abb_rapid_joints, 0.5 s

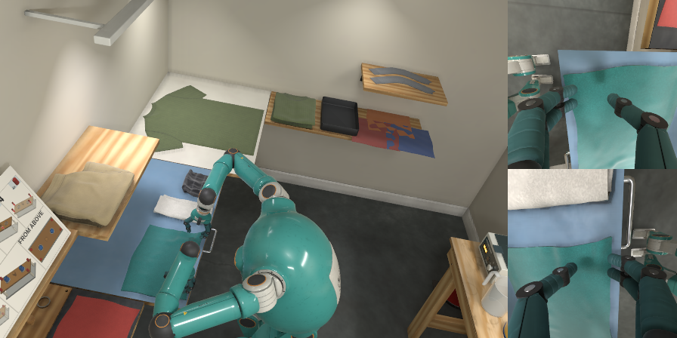R joints 81 71 -55 138 76 -92 -94, 386 -184 847, 16 0 -99, -99 3 -16, 44, tips 0 -31 145, 12 30 147, -12 30 146. L joints 93 56 -65 133 -106 95 94, 389 103 847, 17 0 -98, 98 -4 17, 43, tips 0 31 146, 12 -30 147, -12 -30 147. Torso joints 402. Base. Camera 143 1099 2351, 2 -77 -64, -98 -14 13
T_ROB_R: MoveAbsJ [81.3,71.2,-54.9,138.4,76.1,-92.4,-93.8], vmax, fine, tool0;
T_ROB_R: g_MoveTo 43.6;
T_ROB_R: Set_thumb [0.0,-31.0,145.2];
T_ROB_R: Set_index [11.5,29.8,146.8];
T_ROB_R: Set_middle [-11.5,29.5,146.4];
T_ROB_L: MoveAbsJ [92.5,55.9,-64.6,133.3,-105.8,95.0,93.7], vmax, fine, tool0;
T_ROB_L: g_MoveTo 43.3;
T_ROB_L: Set_thumb [0.0,30.7,145.5];
T_ROB_L: Set_index [11.5,-29.7,146.6];
T_ROB_L: Set_middle [-11.5,-29.6,146.7];
Set_torso [402.1];
Set_base [0.0,0.0,0.0];

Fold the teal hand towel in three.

T_ROB_R: MoveAbsJ [83.2,68.4,-53.3,136.1,80.3,-95.0,-78.2], vmax, fine, tool0;
T_ROB_R: g_MoveTo 44.0;
T_ROB_R: Set_thumb [0.0,-31.1,145.2];
T_ROB_R: Set_index [11.5,30.4,146.4];
T_ROB_R: Set_middle [-11.5,29.7,146.3];
T_ROB_L: MoveAbsJ [97.1,51.7,-65.0,120.4,-102.2,94.7,71.8], vmax, fine, tool0;
T_ROB_L: g_MoveTo 43.0;
T_ROB_L: Set_thumb [0.0,30.5,145.5];
T_ROB_L: Set_index [11.5,-30.4,146.7];
T_ROB_L: Set_middle [-11.5,-30.3,146.4];
Set_base [0.3,0.0,0.0];
